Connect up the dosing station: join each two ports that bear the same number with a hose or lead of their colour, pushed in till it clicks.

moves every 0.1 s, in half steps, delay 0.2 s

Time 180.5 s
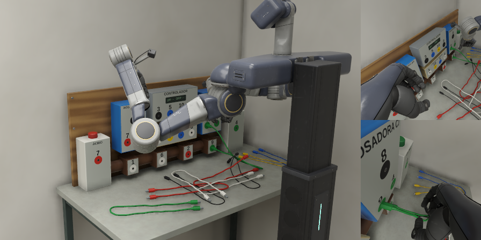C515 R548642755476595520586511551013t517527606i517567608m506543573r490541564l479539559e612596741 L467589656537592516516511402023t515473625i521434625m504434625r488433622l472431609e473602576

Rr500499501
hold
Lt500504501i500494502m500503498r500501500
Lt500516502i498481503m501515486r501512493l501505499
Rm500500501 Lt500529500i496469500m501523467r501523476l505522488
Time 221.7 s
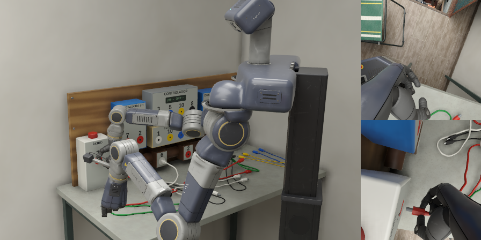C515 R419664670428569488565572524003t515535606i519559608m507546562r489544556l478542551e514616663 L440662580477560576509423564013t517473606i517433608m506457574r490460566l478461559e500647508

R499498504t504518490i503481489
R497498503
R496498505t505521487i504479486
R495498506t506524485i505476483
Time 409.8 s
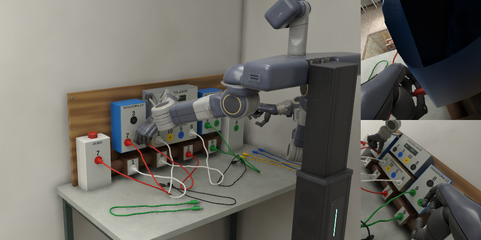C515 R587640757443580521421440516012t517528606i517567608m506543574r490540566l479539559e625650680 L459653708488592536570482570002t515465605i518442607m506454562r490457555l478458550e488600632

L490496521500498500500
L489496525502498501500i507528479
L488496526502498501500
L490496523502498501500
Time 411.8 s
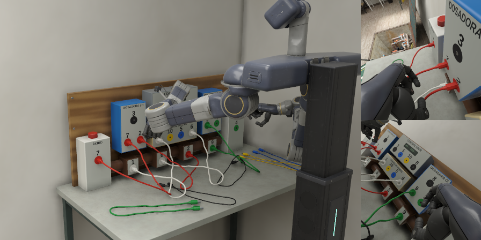C515 R587640757443580521422440516012t517528606i517567608m506543574r490540566l479539559e625650680 L474639691486592536567482572013t516472606i517433608m506456570r490459562l478460556e481600619

hold
Lr500500502l500500502
hold
L503496497r500500502
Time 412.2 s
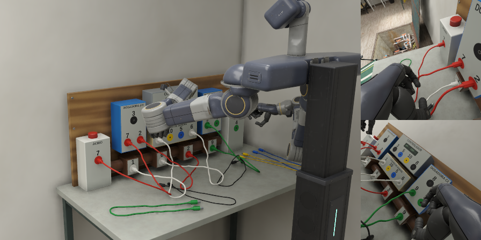C515 R587640757444580521421440516012t517528606i517567608m506543574r490540566l479539559e625650680 L477637687486592535566483573013t517473606i517433608m506457574r490459564l478460558e480598617

R500504500497504497500 L508492494500508500500r500501501l501501501
R497512503494512495500 L513486490499518502500
R495524506489520491500 L524474484497530503500e484464479
R492532512483528489500 L534462479497544503500e475432465
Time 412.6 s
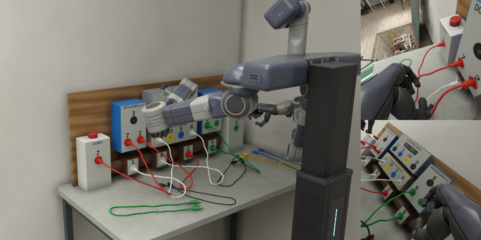C515 R587641758445581521421442519012t517528606i517567608m506543574r490540566l479539559e625650679 L479636686487593536569483570013t517473606i517433608m506457574r490460566l478461560e479598616

R490540515479534490500 L542454473497554503500e474410454
R490544515475538492500 L546452471496558505500e481418452
R490546518472540492500e499502486 L549450471498560506500e489422448
R492548519471542494500 L547450472498562506500e494426442
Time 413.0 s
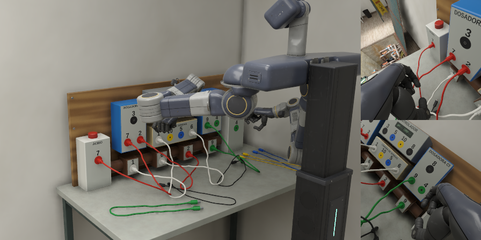C515 R585649761456587520424452544012t517528606i517567608m506543574r490540566l479539559e625651673 L486628682497593537590486542013t517473606i517433608m506457574r490460566l479461560e474581607

R492546519473544498500 L547450472499562504500e499448439
R492546519473544501500 L549448473499560504500
R493544518473546504500 L547448472500560506500
R494542516475548508500 L549450473502562504500
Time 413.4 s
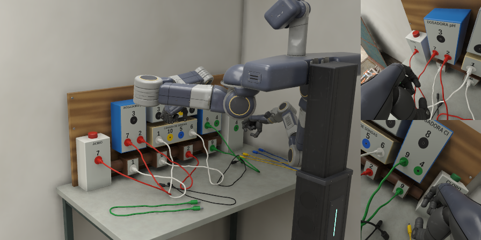C515 R583660765464592513442467574012t517528606i517567608m506543574r490540566l479539559e624652670 L497617676509594534600491498013t517473606i517433608m506457574r490460566l479461560e474569594

R494538513478550510500 L549450473502562504500e505506433
R495536512481552510500 L549450473503562505500e509508440
R497536513482552511500 L549450473503562505500e509518447
R497534513483552514500 L549450473505562504500e509528455
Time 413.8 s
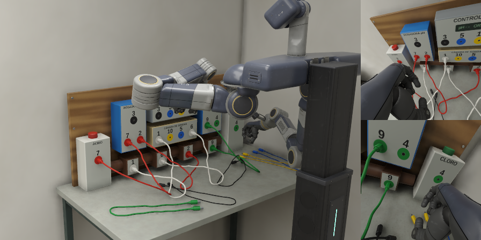C515 R582669769463592509475480595012t517528606i517567608m506543574r490540566l479539559e624653667 L508606670520594528588495453013t517473606i517433608m506457574r490460566l479461560e475570580

R498536511486554517500 L548450475505562504500
R497534510489554517500 L548450475503560503500
R497532510489550517500 L545454478504556501500
R498528509491542516500 L541460480504550501500
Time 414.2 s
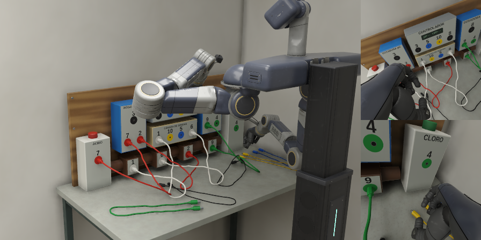C515 R580677772457589514515492599012t517528606i517567608m506543574r490540566l479539559e623653666 L519595664527594520558500419013t517473606i517433608m506457574r490460566l479461560e476576573

R500520506495530512500 L531470485504538501500
R500510503498518506500 L521480491502524501500
R502504501500510503500 L511492493500512500500
hold
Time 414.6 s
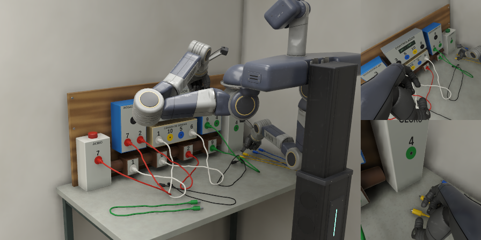C515 R580682774454586522541500591012t517528606i517567608m506543574r490540566l479539559e622653666 L526588660532594513529503404013t517473606i517433608m506457574r490460566l479461560e475580575

hold
R501498498
L503498500
hold
R500504503500498500500
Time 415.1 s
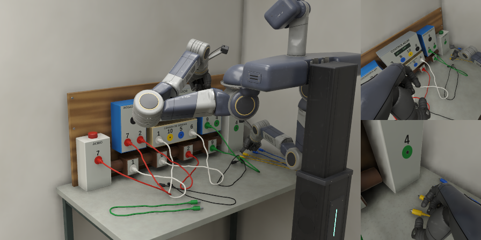C515 R580683774454586523544500590012t517528606i517567608m506543574r490540566l479539559e622653666 L527587660532594512526503403013t517473606i517433608m506457574r490460566l479461560e475581575

R501512508
R504524517499496502500
R505536522499494502500
R505540522500496500500
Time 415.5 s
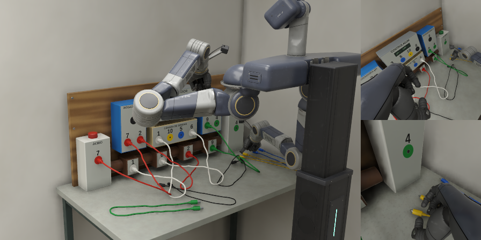C515 R579685775453586522543500590012t517528606i517567608m506543574r490540566l479539559e621652667 L527587660532594512526503403013t517473606i517433608m506457574r490460566l479461560e475580575

R504536514
R503530505t501505500i501495500
R502522501
R501512498i500495500
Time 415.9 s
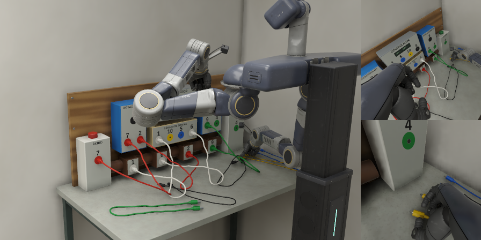C515 R580693779453586521540500591012t517528606i517567608m506543574r490540566l479539559e620652670 L527587660532594512526503403013t517473606i517433608m506457574r490460566l479461560e475580575

R501504498500498500500t500502500i500495500
Ri500495500
Rt500501500i501495500
Ri500500501
